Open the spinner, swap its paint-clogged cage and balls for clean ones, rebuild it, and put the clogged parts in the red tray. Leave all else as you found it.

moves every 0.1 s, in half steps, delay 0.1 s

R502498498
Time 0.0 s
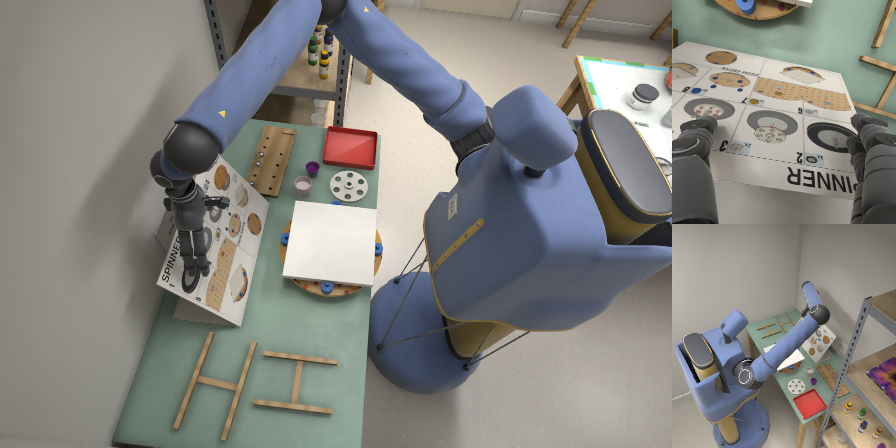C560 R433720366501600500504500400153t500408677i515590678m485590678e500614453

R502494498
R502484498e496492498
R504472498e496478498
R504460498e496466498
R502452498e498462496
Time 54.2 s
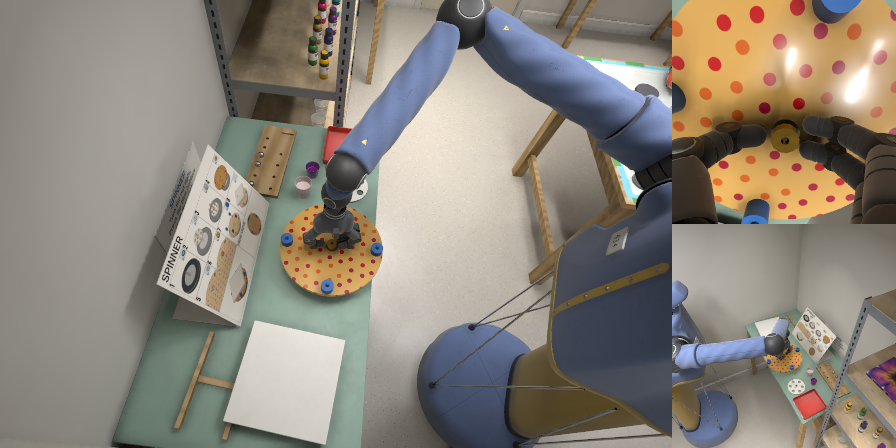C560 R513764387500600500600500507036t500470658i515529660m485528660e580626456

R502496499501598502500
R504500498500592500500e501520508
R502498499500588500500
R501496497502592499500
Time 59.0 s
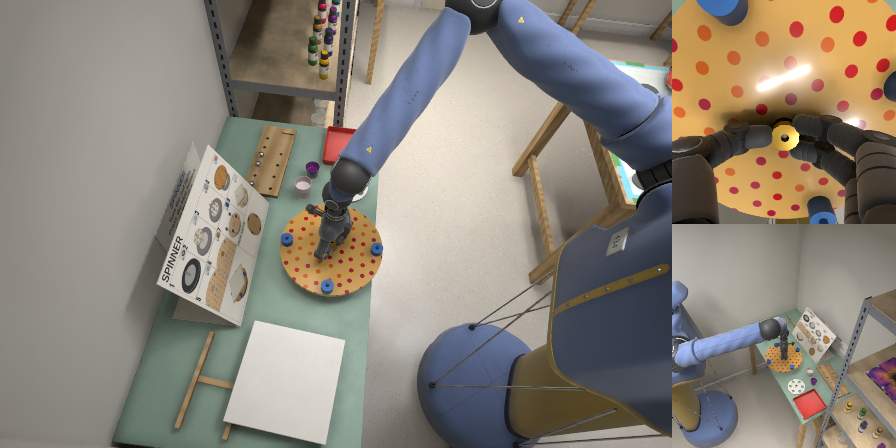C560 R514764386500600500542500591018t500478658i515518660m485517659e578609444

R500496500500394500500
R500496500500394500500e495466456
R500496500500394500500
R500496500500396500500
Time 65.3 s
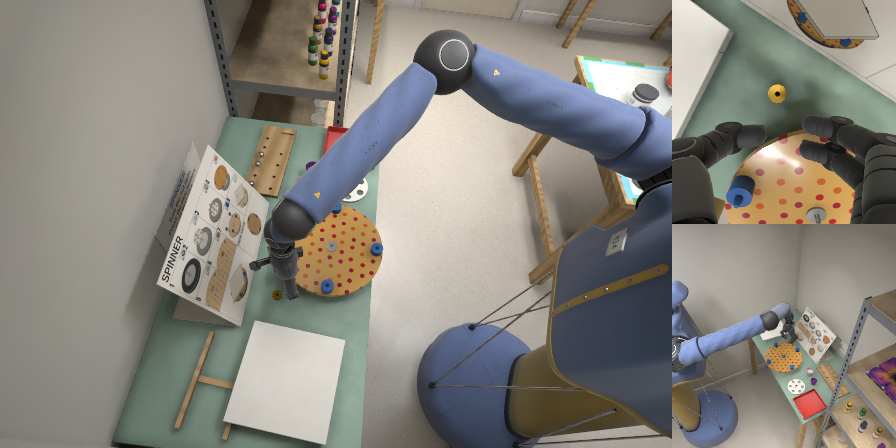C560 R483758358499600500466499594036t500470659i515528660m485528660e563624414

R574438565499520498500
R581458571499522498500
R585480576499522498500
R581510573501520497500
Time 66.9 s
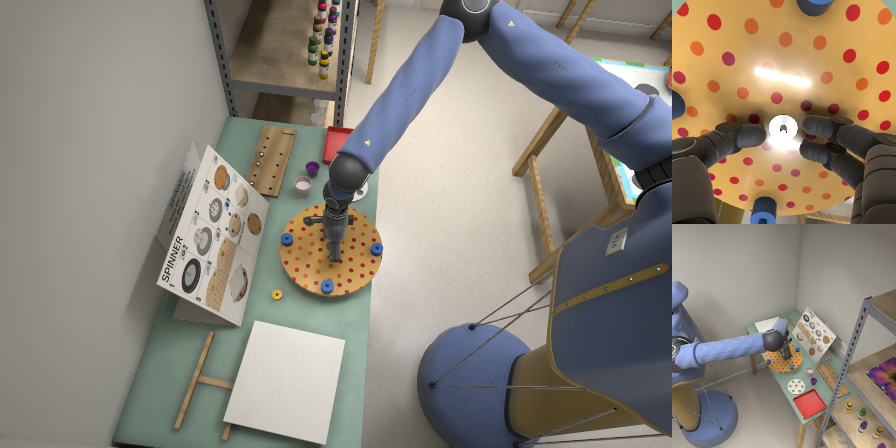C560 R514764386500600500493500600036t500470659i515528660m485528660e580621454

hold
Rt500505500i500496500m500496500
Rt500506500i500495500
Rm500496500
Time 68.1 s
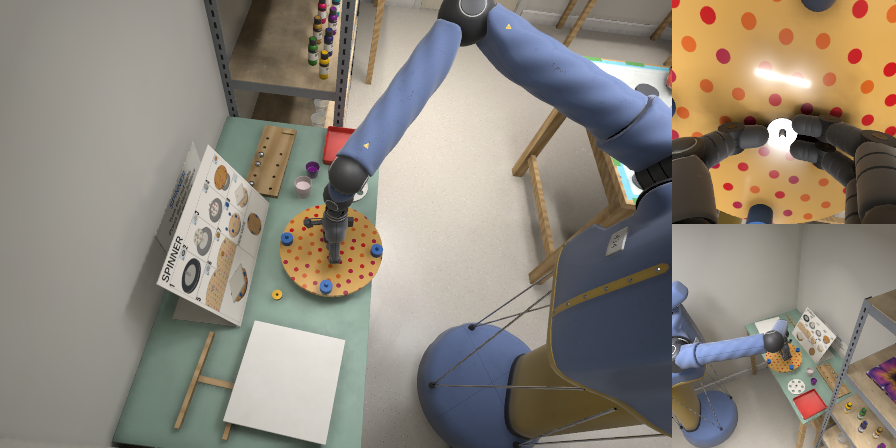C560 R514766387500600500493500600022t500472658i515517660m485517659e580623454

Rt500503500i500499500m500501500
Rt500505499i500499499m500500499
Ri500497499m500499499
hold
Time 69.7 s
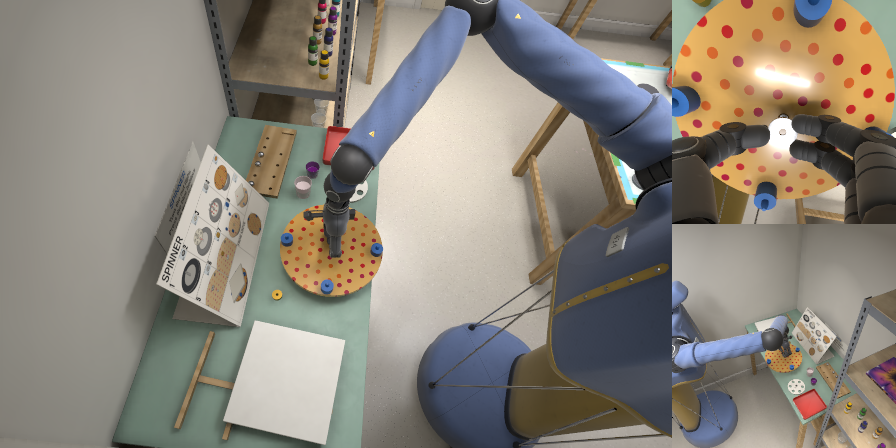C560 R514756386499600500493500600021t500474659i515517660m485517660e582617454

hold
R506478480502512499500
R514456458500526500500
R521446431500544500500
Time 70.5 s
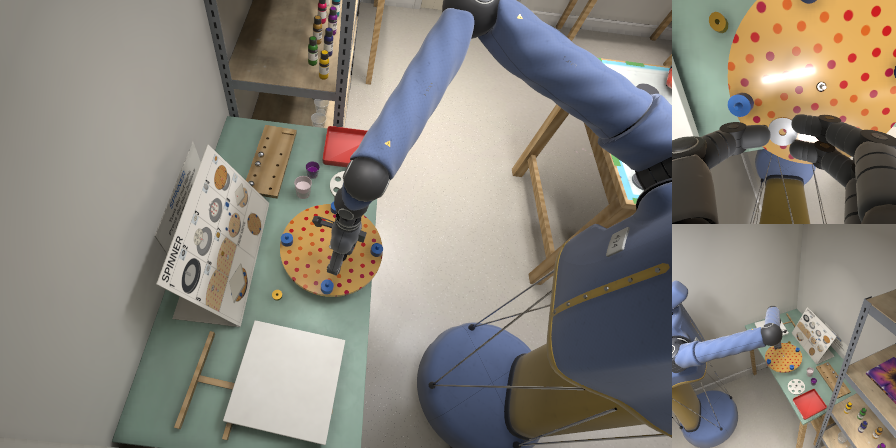C560 R521745366499600500541500591021t500474659i515517660m485517660e579614448

R532544397499568498500e455562446
R528560408500562500500e457568445
R527572415500556500500e460578450
R524582427498548501500e465582452
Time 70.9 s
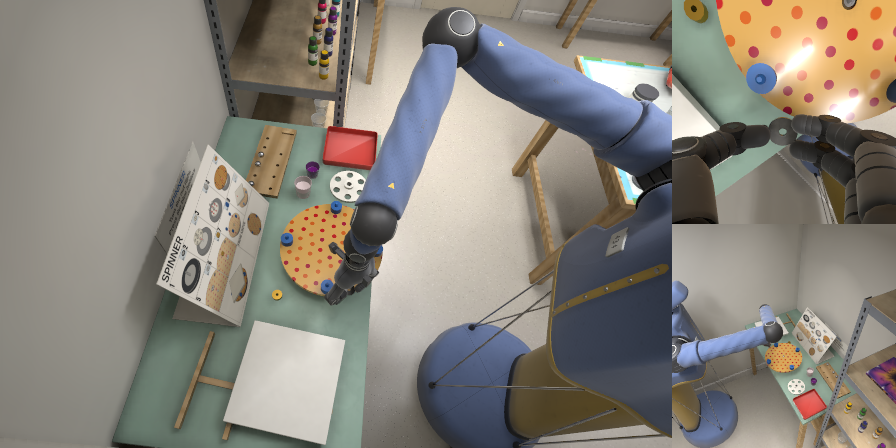C560 R527756345500600501578500562021t500474659i515517660m485517660e570625436

R520584443498540501500
R514574463500526500500
R506558480500512500500
R502550490
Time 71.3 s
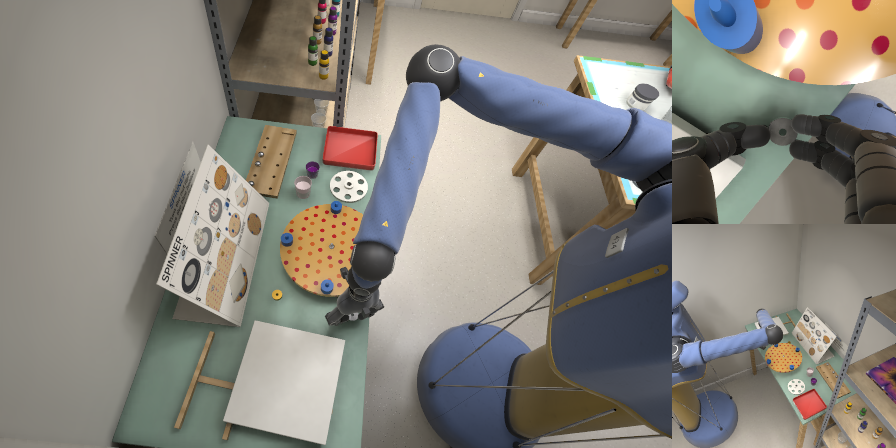C560 R530772335501600500591499541021t500474659i515517660m485517660e564641428

R503544497i500497498m500498499
R501524497t500501500i500499500m500499500
Rt500499500i500501500m500501500
Rt500498500i500502500m500502500
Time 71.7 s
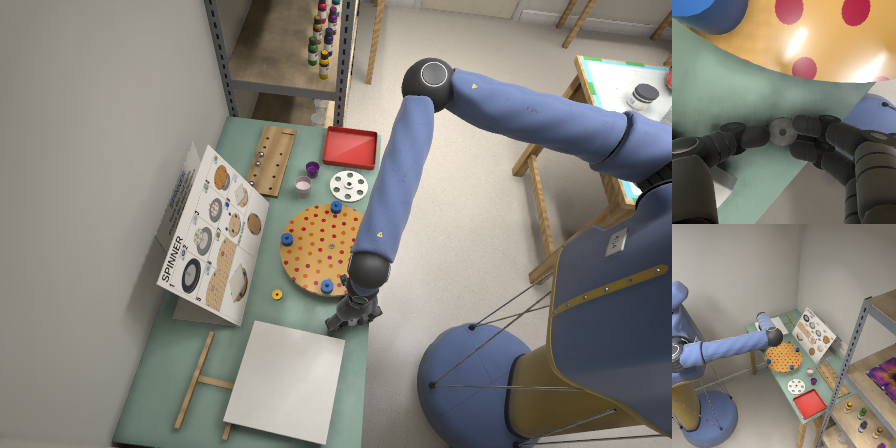C560 R530780334501600500591499541021t500474659i515517660m485517660e562647426

R502498499t500496500i500504500m500504500
Rt500495500i500505500m500505500
Rt500498500i500508500m500507500
Rt500501500i500506500
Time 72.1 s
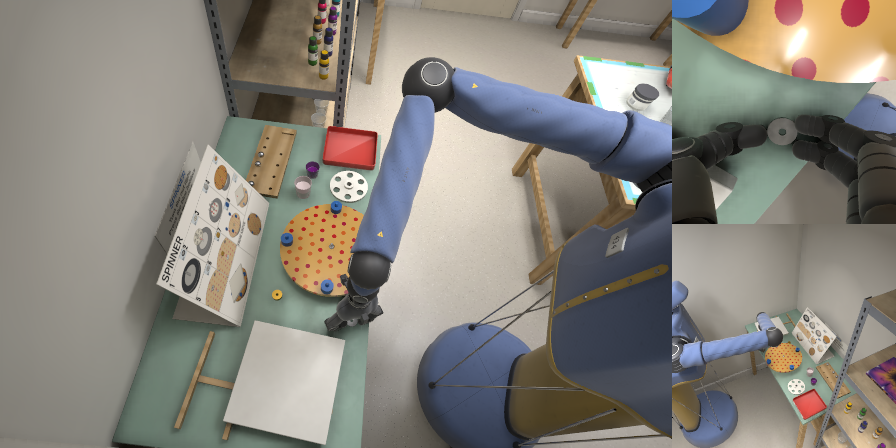C560 R530780334500600500591500541029t500470659i515521660m485521660e563647426

Rt500503500
hold
hold
hold
R501480497
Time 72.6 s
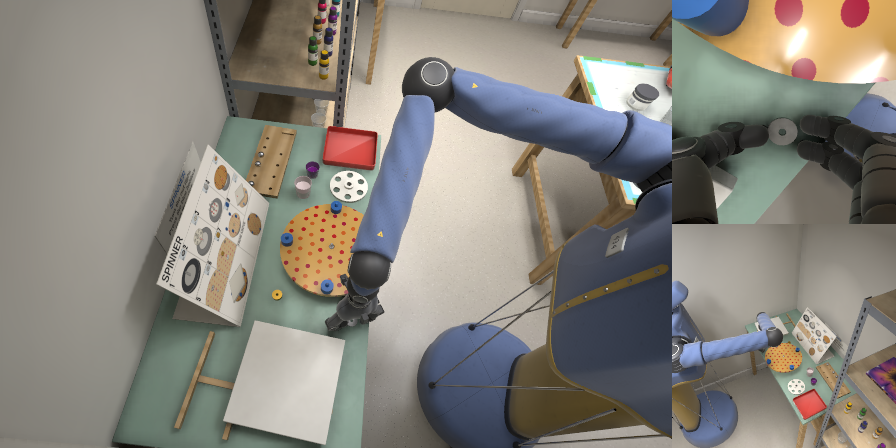C560 R530780335500600500591500541031t500472659i515526660m485526660e563647426

R501458497
R501436497
R501428497
R501436497
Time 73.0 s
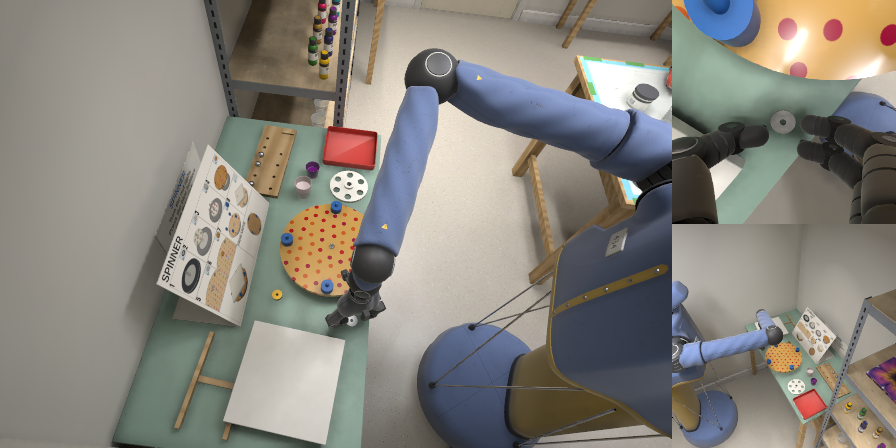C560 R530771335500600500591500541031t500472659i515526660m485526660e563643427

R501452497e504468498
R501474497
hold
R501500497500502500500
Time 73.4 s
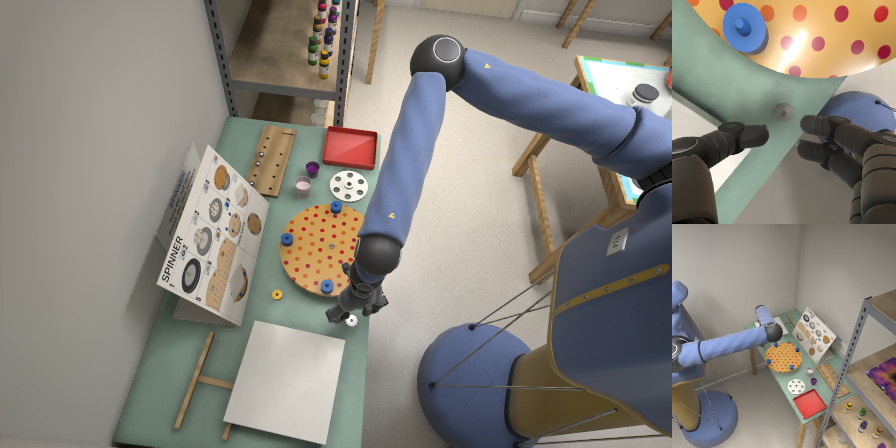C560 R530762334500600500591500541031t500472659i515526660m485526660e564635428

hold
hold
hold
Rt500493507i500507506m500508507
Rt500475517i500527517m500528517
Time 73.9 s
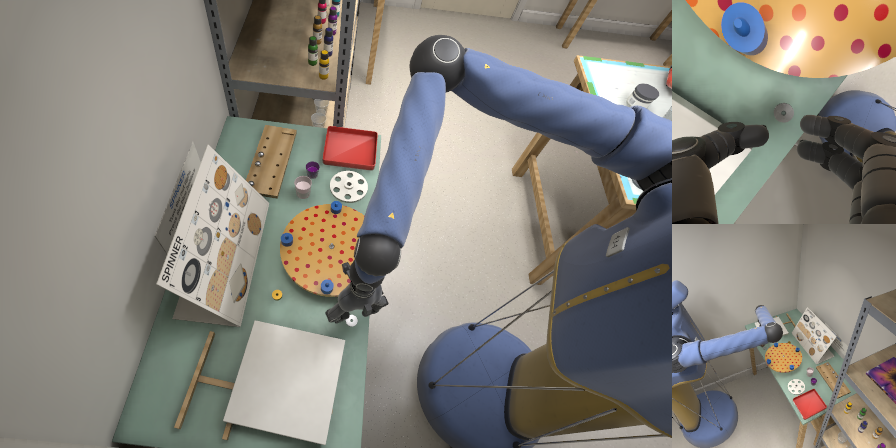C560 R530762335500600500592500540031t500472659i515526660m485526660e564635428

Rt500450520i500550519m500550519
Rt500446511i500555511m500555511
Rt500461502i500539502
Rt500480497i500520498m500519498
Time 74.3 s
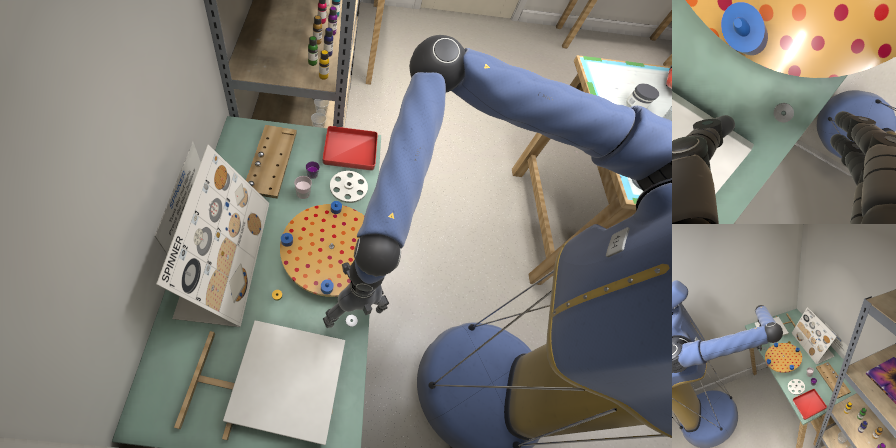C560 R530762335500600500592500540136t500420679i515579680m485579680e564635428

hold
Ri500502499m500502499
R504498498t500504500i500495500m500497500
R508496503499498503500t500512500i500488500m500489500
R513494509498498505500m500488500
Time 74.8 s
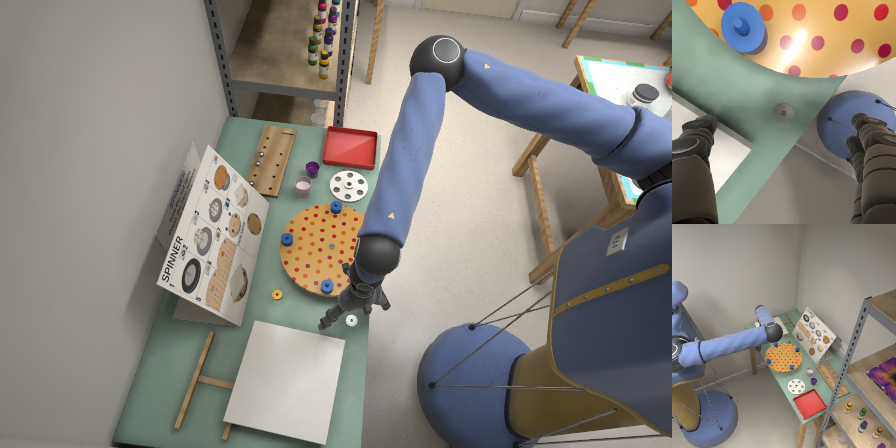C560 R530762335500600500592500540153t500409677i515589679m485589678e565635428

R519490518495498509500t500510499i500490499m500490499
R526490523493498510500t500507499i500490499m500490499
R528488529492498512500t500506499i500490499m500489499
R530488532492496512500t500506500i500489500m500488500
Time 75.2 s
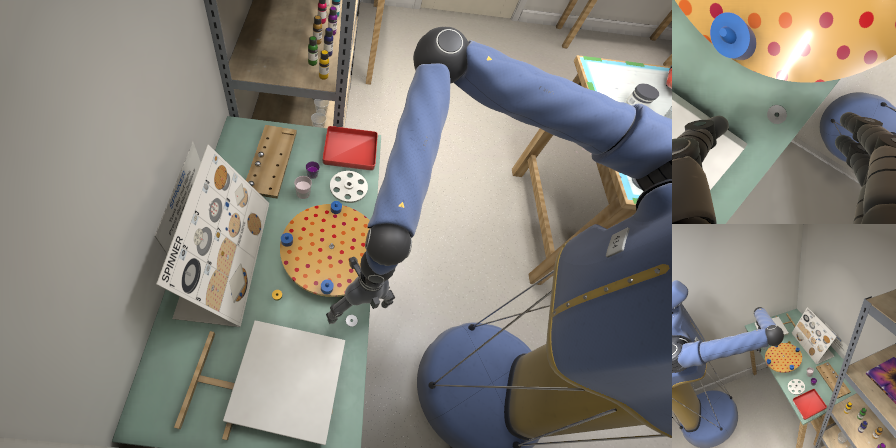C560 R534761339493600496591508542127t500424677i515573678m485573678e569635440

R532486536491496513500t500507500i500488500m500487500
R532488541491496515500t500508500i500488500m500487500
R528490542491496515500t500508500i500488500m500487500
R526492543491496515500t500508500i500488500m500487500e552506582
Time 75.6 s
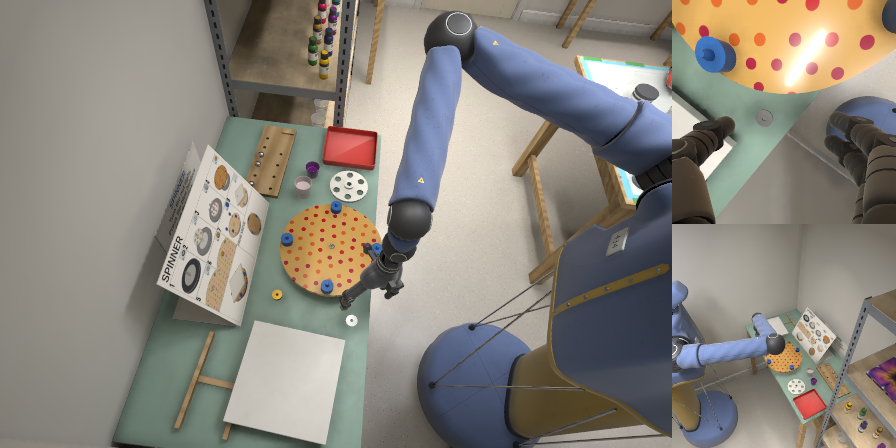C560 R540759346484598490588518543107t500431677i515561678m485560678e576635452

R526494543490496516500t500508500i500488500m500488500e558510584
R524494544490496516500t500509500i500488500m500488500
R523494547490496516500t500510500i500488500m500488500
R522496547490496516500t500510500i500488500m500488500
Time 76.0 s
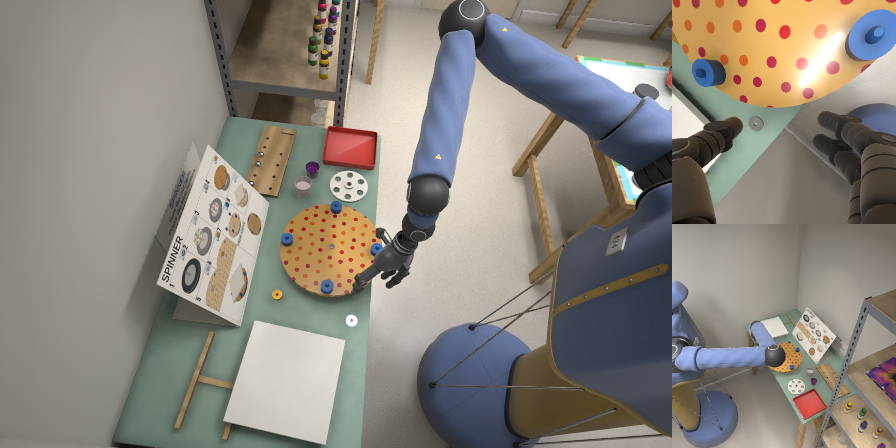C560 R544757355474595483584531544084t500440677i515547678m485545678e587636468

R522496547490496516500t500510500i500488500m500488500
R519496546491496515500t500512500i500488500m500488500
R519496546491496515500t500512500i500489500m500495500
R517498547490494516500t500512500i500495500m500495500e605542586
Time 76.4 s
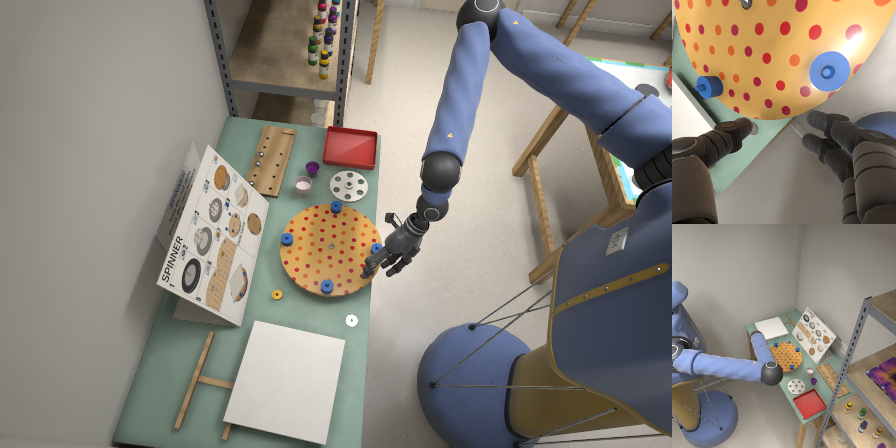C560 R548757366464590475579544543058t500453677i515534678m485532678e603643486

R516498550490496518500t500512500i500495500m500497500e612546583
R516500550490496516500t500512500e617550579
R515502548490496516500t500501500e621552572
R513500547488494517500t500503499i500496499m500495499e627546567
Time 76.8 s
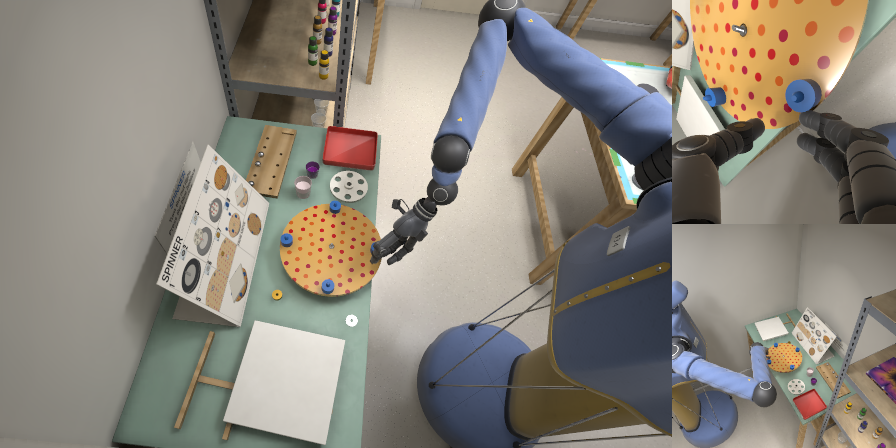C560 R551757376455583468572555543037t500467677i515526678m485527678e624651502

R513502549489496518500t500502499i500496499e631548557
R512500550490496518500t500504499e629548551
R510500550490496516500e623542539
R507504549490496516500e616534533
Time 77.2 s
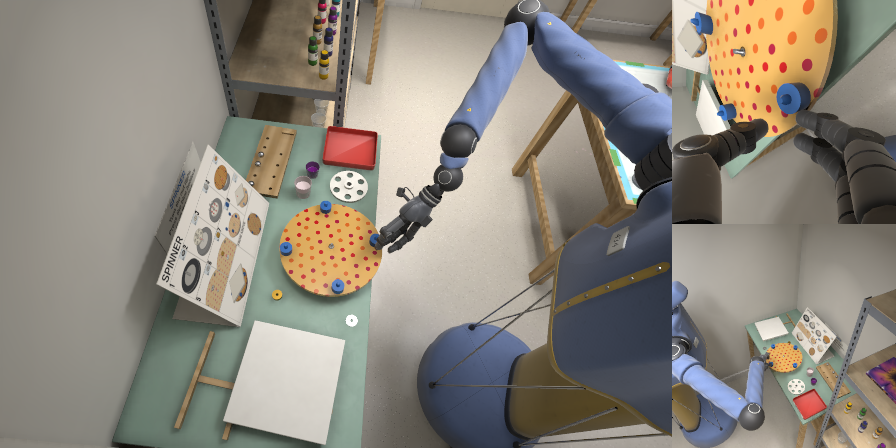C560 R554757386446575460563567540030t500470676i515523677m485523677e648660514

R507504549490496516500t500501500
R507504549490496516500t500501501i500504501m500503501
R505504550490496516500i500502501m500502501
R503504549490496518500t500503500i500499500m500499500
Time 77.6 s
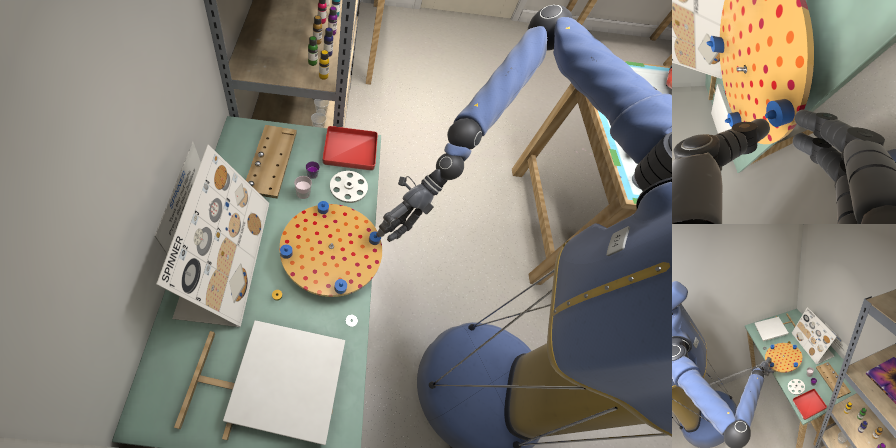C560 R555758397440565454554576537028t500472676i515522677m485522677e670666519

R501506550490496518500t500501500i500502500m500502500
R500508548490496516500
R496508548491496515500
R494508545492496512500
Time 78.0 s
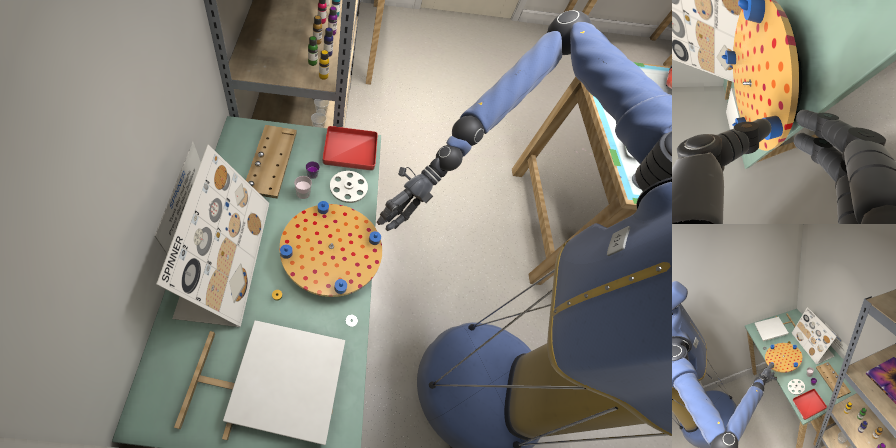C560 R555759408435555448544584533029t500473676i515524678m485524678e686670521

R495508537492498512500e529504500
R494506531493498510500
R497504521496498506500
R499502516498500505500
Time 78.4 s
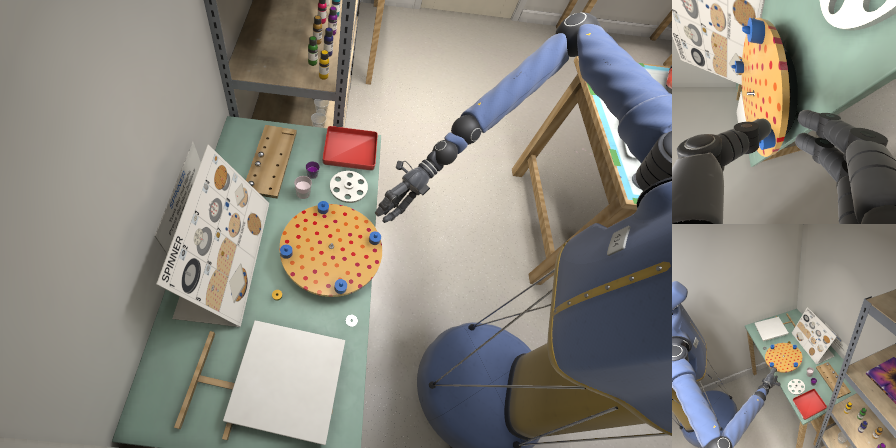C560 R553761416432546443536589529030t500473676i515526678m485525678e692671521

R499500507
hold
hold
R501496497
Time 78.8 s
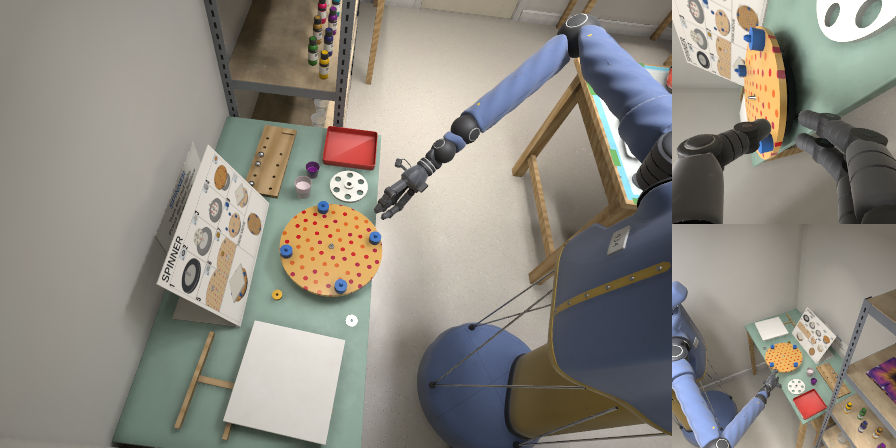C560 R553761419431544443534590528030t500473676i515526678m485526678e693671521

hold
hold
hold
R500496496
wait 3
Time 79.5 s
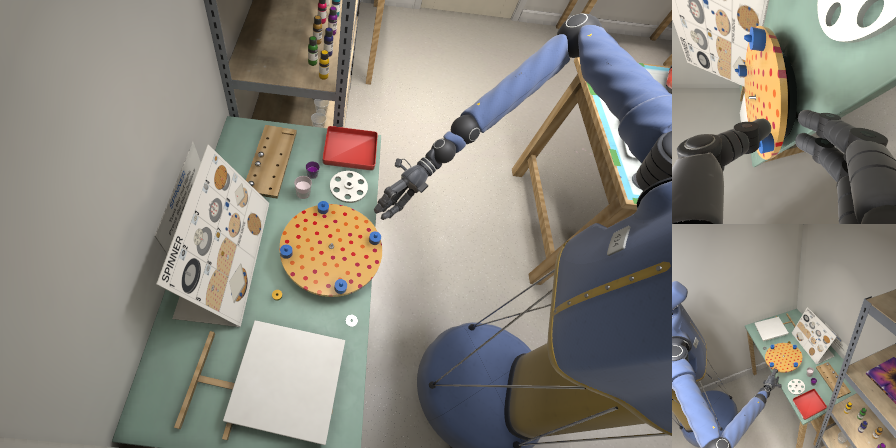C560 R553761419431544443534590528030t500473676i515526678m485526678e693671521

R487504491
R474512481
R466518474
R465518472500500500500
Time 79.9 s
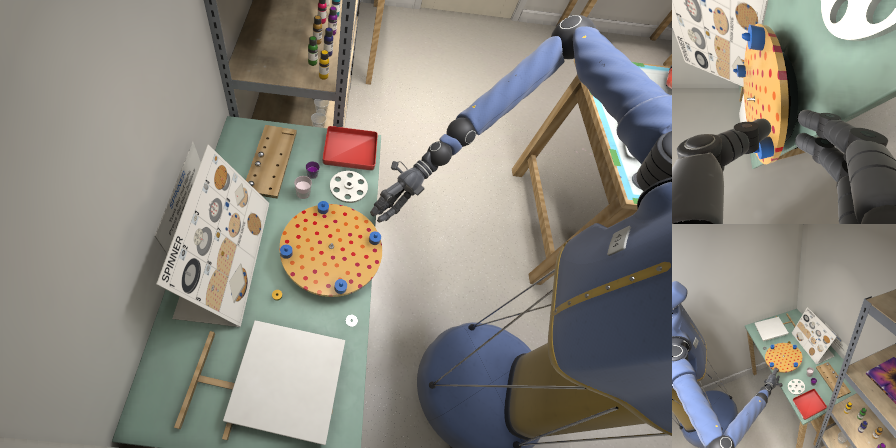C560 R549763417431544443534590528030t500473676i515526678m485526678e689673521

R466512469
R469506470
R474502472
R478498477t500503500i500497500m500497500
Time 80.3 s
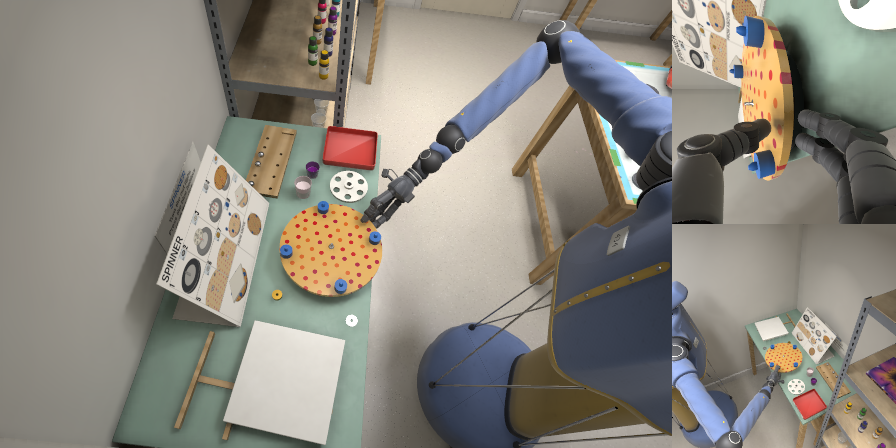C560 R542766411431544442534590528030t500473676i515526678m485526678e679676519

R484498485t500505498i500496499m500496499
R491496489t500502500i500497500m500498500
Rt500506498i500495499m500495499
R498496496t500513496i500490497m500490497
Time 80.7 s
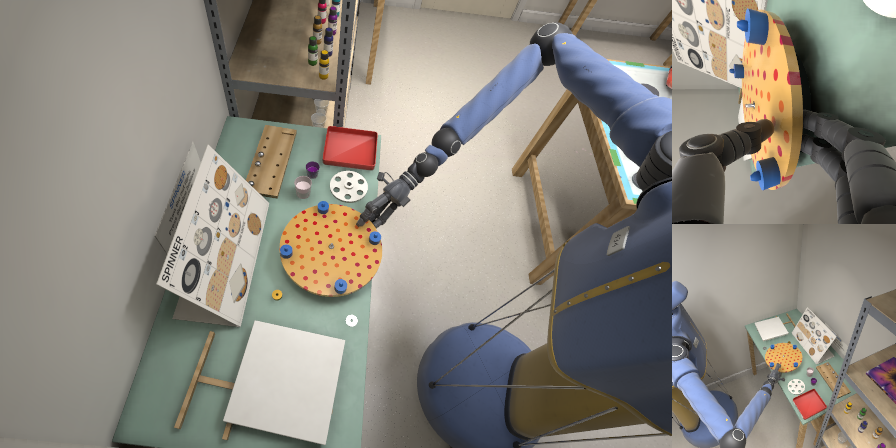C560 R539766408431544443534590528024t500476675i515523677m485523677e674678518

Rt500501500i500499500m500499500
Rt500508498i500492498m500493498
Rt500516493i500485495m500485495
Rt500526487i500478491m500478491
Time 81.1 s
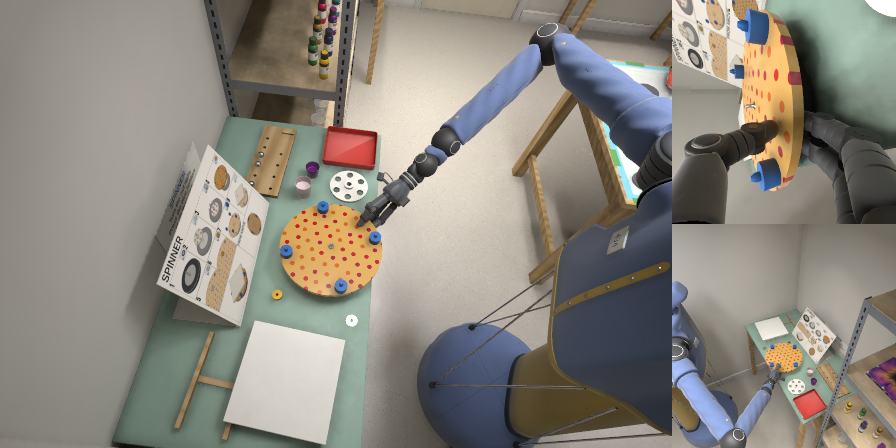C560 R538766408431544443534590528012t500484674i515518676m485518676e674678518

hold
Rt500525487i500478491m500479491
hold
Rm500478491
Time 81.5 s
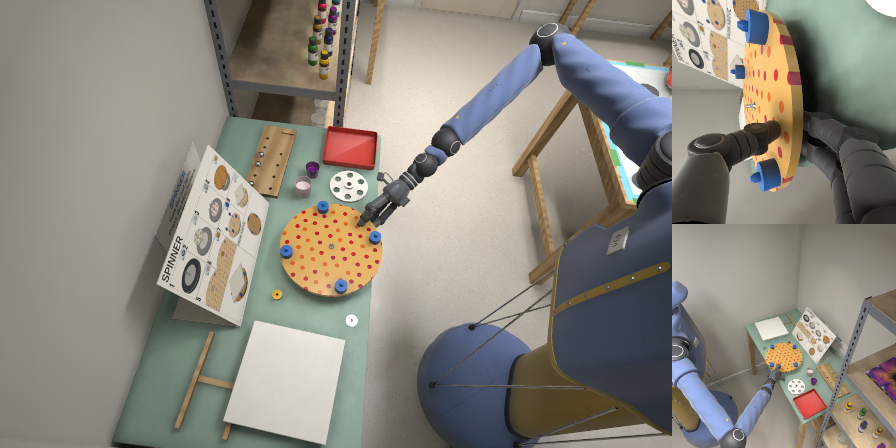C560 R538766408431544443534590528008t500486673i515516676m485516676e674678518

hold
R501498497498500501500
R501496497492500510500e509510500
R504492498483500521500
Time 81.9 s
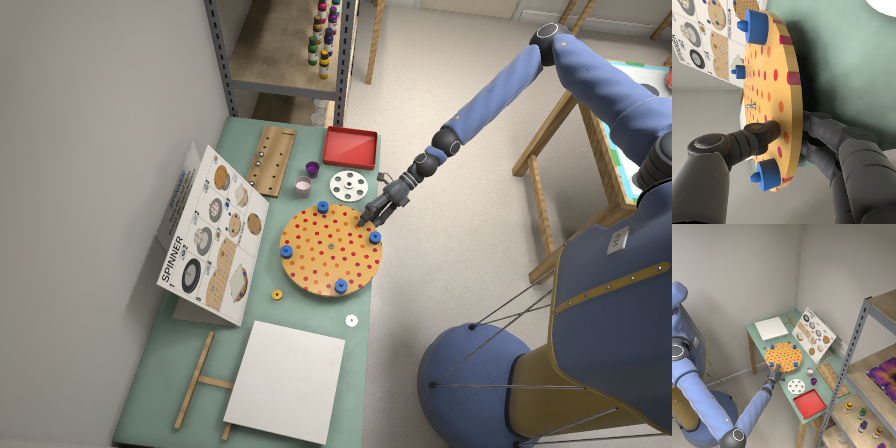C560 R538766408430542442533591527007t500486673i515515676m485516676e674678518

R504488498478500528500
R503488497476500529500
R501484497478500528500t500527486
R498480496479500527500
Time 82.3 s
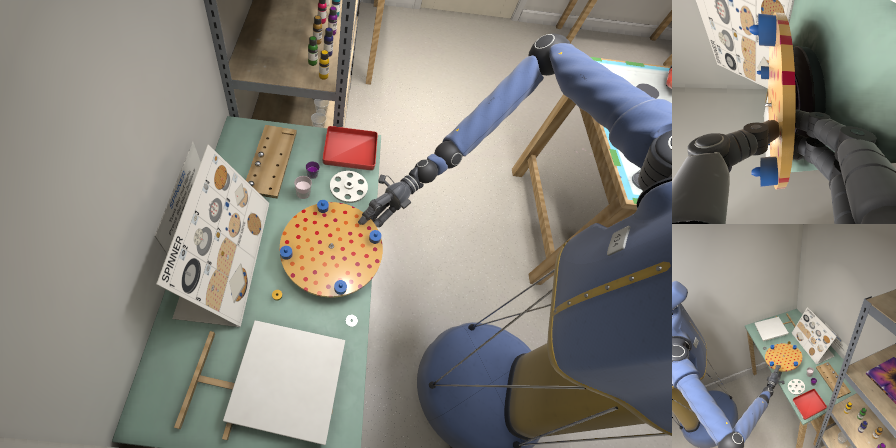C560 R539763408425519437515598512006t500485674i515513675m485513675e677686517

R498478496480500524500
R499480494480500524500t500528484i500482493m500482493
R498478495483502521500
R498476495486502517500t500530483i500484494m500484494
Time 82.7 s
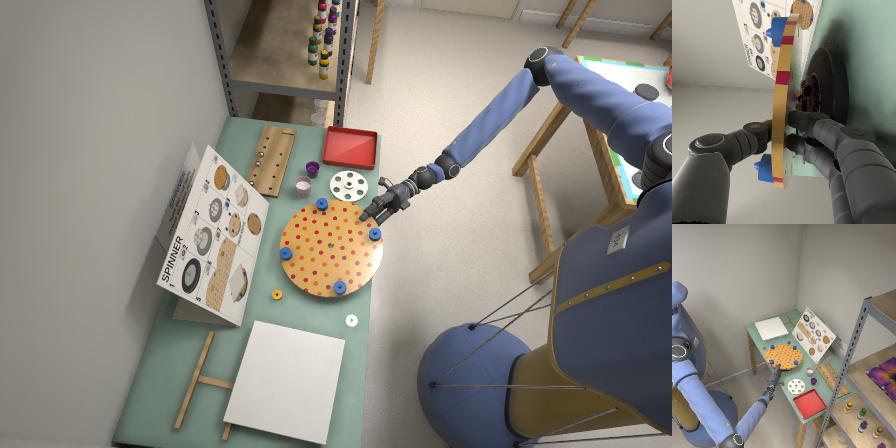C560 R538759408424498435499600499006t500483675i515511674m485512674e677694515

R498472496491502513500
R500472496493500508500e497504499
R500464496t500532481i500485495m500485495e499492503
R499456498497500503500
